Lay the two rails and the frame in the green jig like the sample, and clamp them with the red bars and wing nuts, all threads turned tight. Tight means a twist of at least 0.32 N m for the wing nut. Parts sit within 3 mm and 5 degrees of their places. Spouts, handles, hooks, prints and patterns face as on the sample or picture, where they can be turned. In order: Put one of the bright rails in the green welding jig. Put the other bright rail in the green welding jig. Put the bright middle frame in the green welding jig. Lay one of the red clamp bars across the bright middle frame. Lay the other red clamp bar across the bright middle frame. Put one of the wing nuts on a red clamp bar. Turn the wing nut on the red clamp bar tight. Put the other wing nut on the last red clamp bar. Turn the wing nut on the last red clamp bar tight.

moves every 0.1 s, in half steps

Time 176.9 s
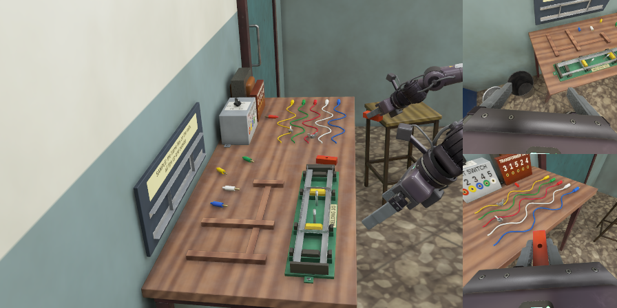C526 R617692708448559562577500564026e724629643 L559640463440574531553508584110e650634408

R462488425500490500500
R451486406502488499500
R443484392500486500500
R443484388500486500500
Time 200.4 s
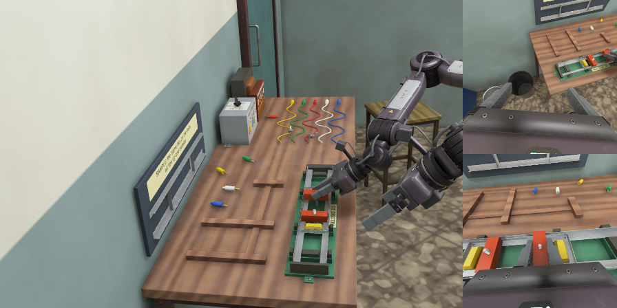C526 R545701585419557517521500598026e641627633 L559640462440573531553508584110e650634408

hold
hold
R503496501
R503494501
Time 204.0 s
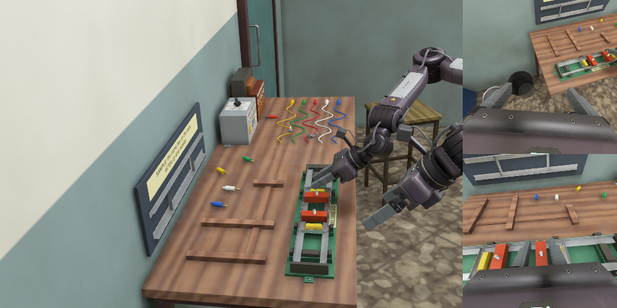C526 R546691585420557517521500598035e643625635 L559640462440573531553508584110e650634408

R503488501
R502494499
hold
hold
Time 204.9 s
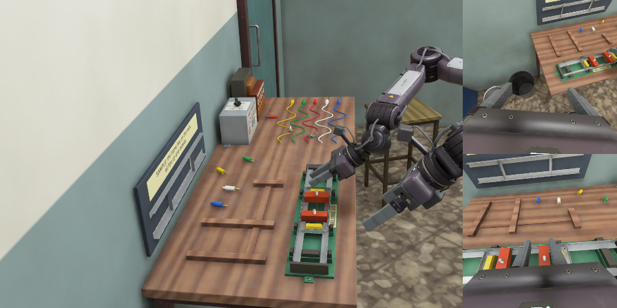C526 R542688583419557515519500598035e637624635 L558640460439573530551508586110e649634409

B540512531
B545514535
B545514536
B541512533
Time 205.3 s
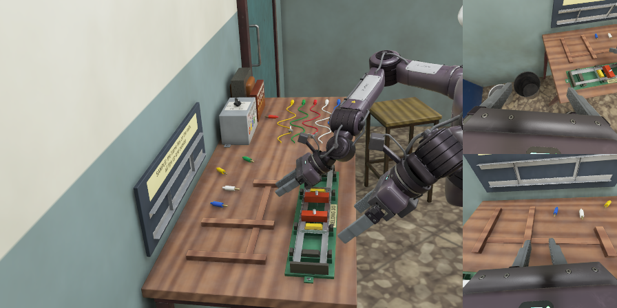C526 R515690574418557507509500600035e606624635 L543641454437574523542508590110e641634411

B532509526
B520506517
B508503507
hold
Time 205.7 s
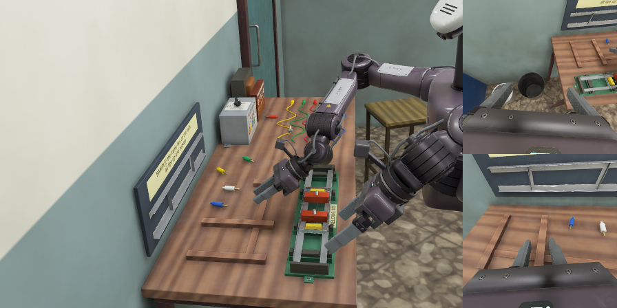C526 R502690567418557502503500600035e589624634 L537641449435574520537508593110e638634413

hold
hold
hold
hold
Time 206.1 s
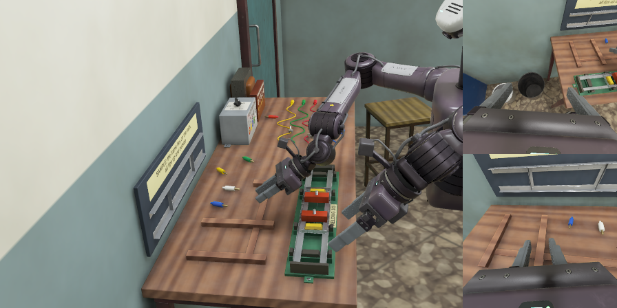C526 R503689567418557502503500600035e590624634 L539640449435573520537508593110e638634412

hold
hold
hold
hold
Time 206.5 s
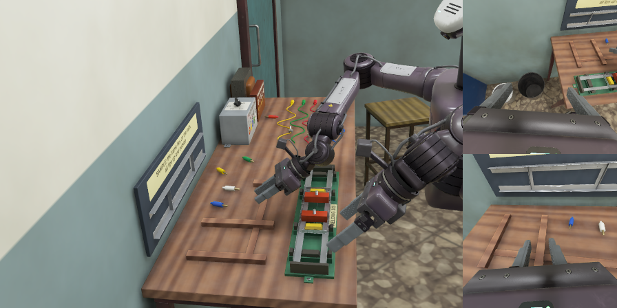C526 R503689567418557502503500600035e590624634 L538640449435573520537508593110e638634412

R505498515500504500500
R509498533500510500500
R516496561500516500500
R523494586500524500500
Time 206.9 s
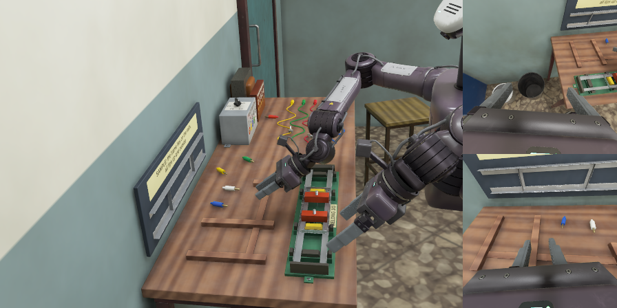C526 R504689574418557508510500600035e592625637 L538640449435573520537508593110e638634412

R528494610499532498500
R531494622499536498500e539502533
R532492628500536500500e540496535
R532492628500536500500e540496530
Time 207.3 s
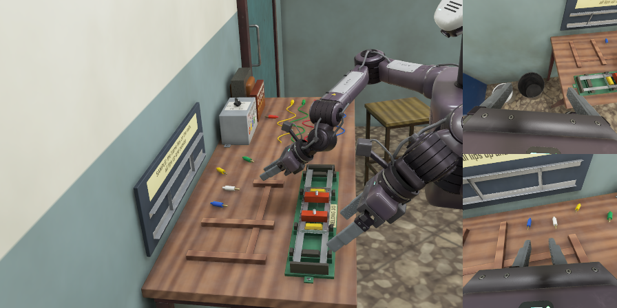C526 R510688600423558528535501594035e602625645 L538640449435573520537508593110e638634412

R532492630499538498500
R533492628499538498500
R535496627500538500500
R535496627500538500500
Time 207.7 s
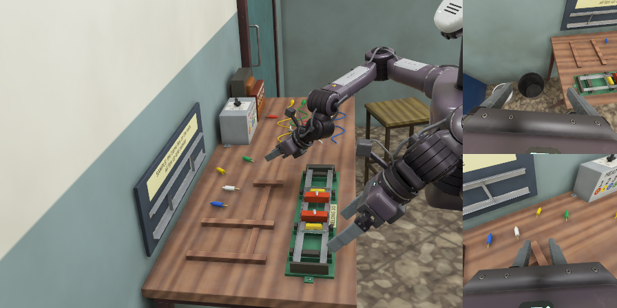C526 R517686629435559548560501580035e611625651 L538640449435573520537508593110e638634412

R534498625499536498500e532498516
R535502627499536498500e528494514
R535504627502538499500
R536506624500538500500
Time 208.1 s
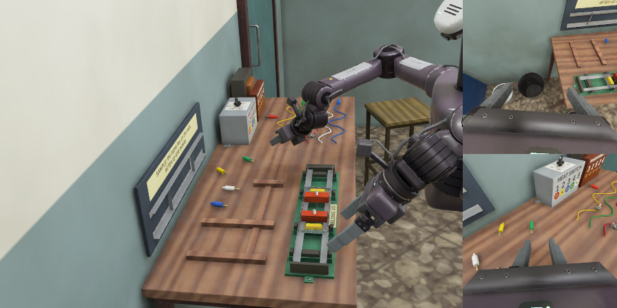C526 R525687657452559564580500560035e618625654 L538640449435573520537508593110e637634412

R535506622500536500500
R537510621500536500500
R537512621500536500500
R537512621499536498500e493500499
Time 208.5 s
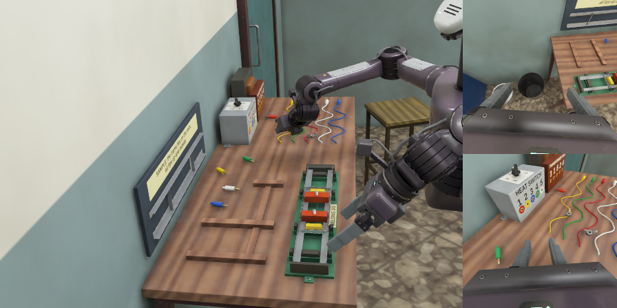C526 R532689685472560575594501535035e621627655 L538640449435573520537508593110e637634412

R536510620499536498500
R535510616500536500500
R532514606500534500500
R529514592500528500500
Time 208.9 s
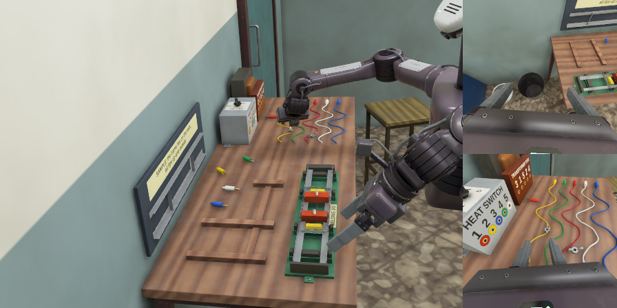C526 R540693711494561579600500508035e617628654 L538640449435573520537508593110e638634412

R523518571501522502500
R516522550501516502500
R507524525
R503524507500502500500
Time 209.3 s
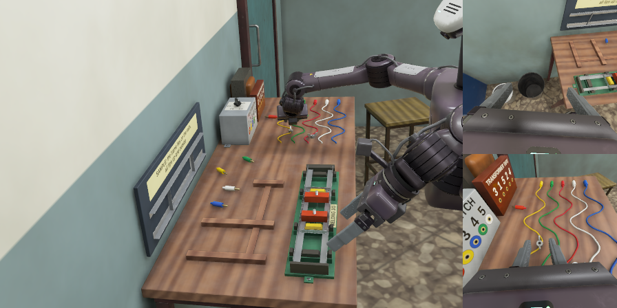C526 R544698723504561579600500495035e611632651 L538640449435573520537508593110e638634412

R502520499
R501512497
R502504499
hold
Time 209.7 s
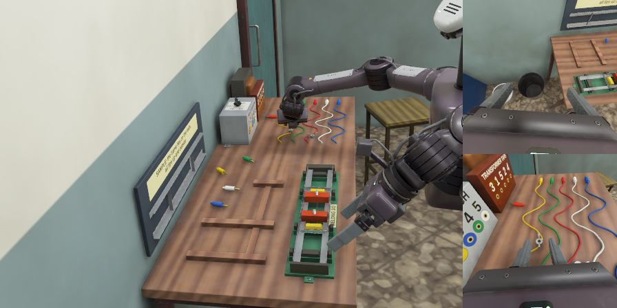C526 R543701723504561579600500495035e611633650 L538640449435573520537508593110e638634412

hold
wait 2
R501498497
R500498496
hold
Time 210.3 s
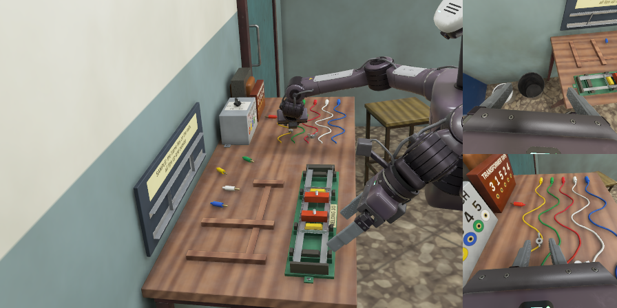C526 R543701723504561579600500495035e611633650 L538640449435573520537508593110e638634412

hold
hold
R501504508
R501510517
R502516523
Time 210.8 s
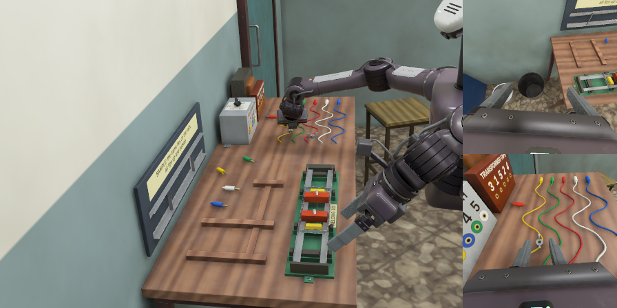C526 R543702725504561579600500495035e610634650 L538640449435573520537508593110e638634412

R501520526
R502522523
R501522517
R502520510
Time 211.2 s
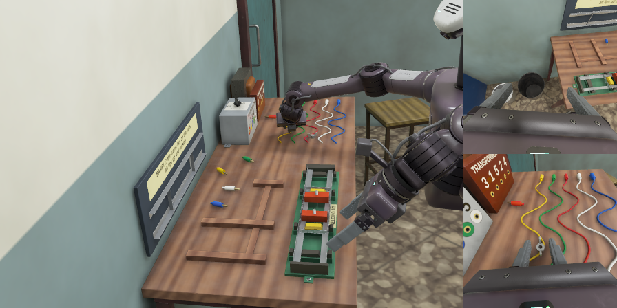C526 R543708730504561579600500495035e606638647 L538640449435573520537508593110e638634412

R503514507502500499465
R503510503
R502506499
hold
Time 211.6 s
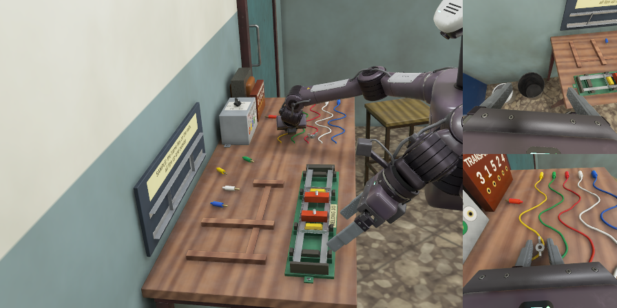C526 R543711731504560580600499495021e605640646 L538640449435573520537508593110e638634412

hold
hold
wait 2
R504492498
R504482498
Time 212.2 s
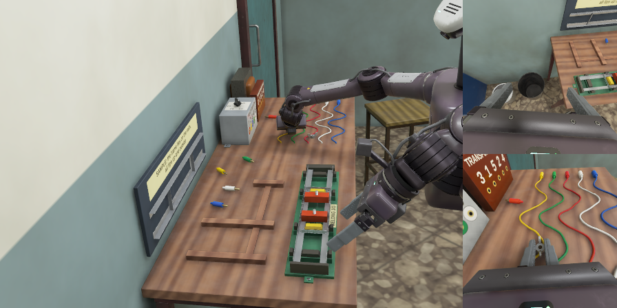C526 R543710731504560580600499495016e605639646 L538640449435573520537508593110e638634412

R502468499
R502458499
R503448497500498500500
R501444488500494500500
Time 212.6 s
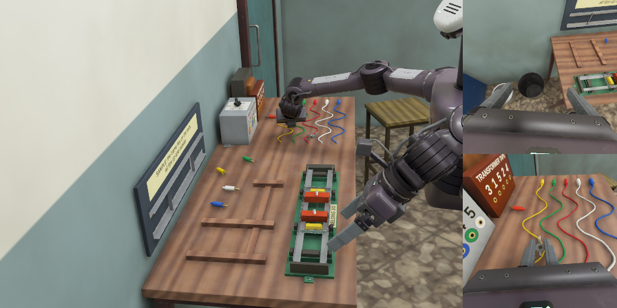C526 R543702731503561580600500496016e608635649 L538640449435573520537508593110e638634412

R500450476500486500500
R496460462500476500500e555464530
R495470445500466500500
R492478429498456501500
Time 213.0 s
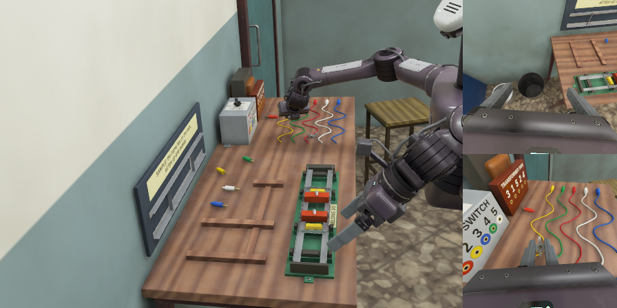C526 R542693723489560579599500514016e621627655 L538640449435573520537508593110e638634412

R491486416498450501500
R489488408498446501500
R488488405500444500500
R488488405500442500500
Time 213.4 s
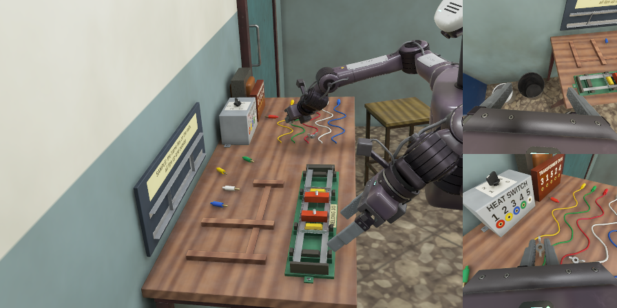C526 R540690706463561570589500547016e642625660 L538640449435573520537508593110e638634412

R490490404500442500500
R490490404498444501500
R490488404498444501500
R491486401501442502500
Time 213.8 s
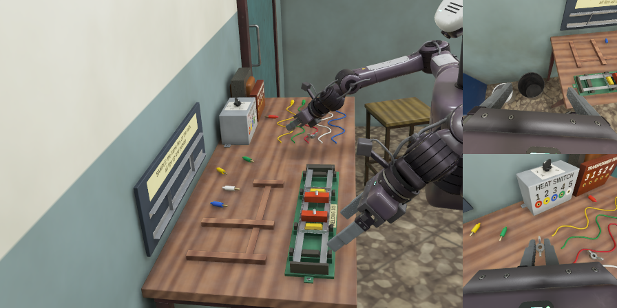C526 R538688685438561548561500579016e657627659 L538640449435573520537508593110e638634412

R492488400501442502500
R495490401500442500500
R497490401500442500500
R497490401498444501500
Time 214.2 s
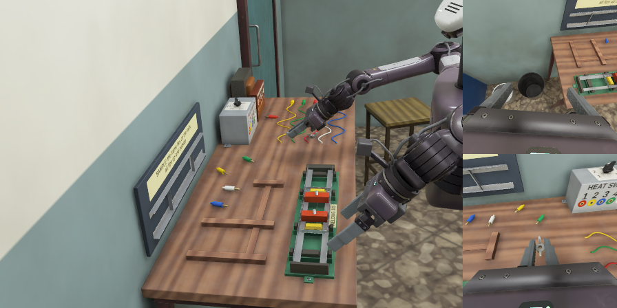C526 R536685660422561513516500599016e665628657 L538640449435573520537508593110e638634412

R497492401498444501500
R499494402500444500500
R501496401500444500500
R503498400500444500500
